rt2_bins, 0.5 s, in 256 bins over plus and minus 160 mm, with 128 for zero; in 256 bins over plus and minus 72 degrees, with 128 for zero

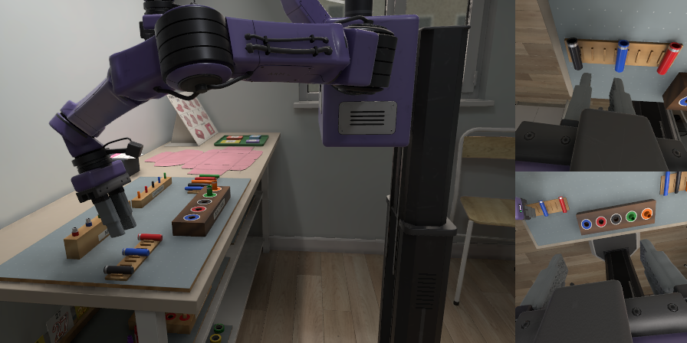R 486 51 1177, 0 0 -100, 0 -100 0, 94. L 514 280 893, -32 5 -95, -17 -99 1, 26. Base. Camera 158 915 1183, 13 -96 -26, -99 -13 -3

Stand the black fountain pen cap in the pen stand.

0 128 128 128 128 128 128 0 136 154 108 131 149 145 185 128 128 128
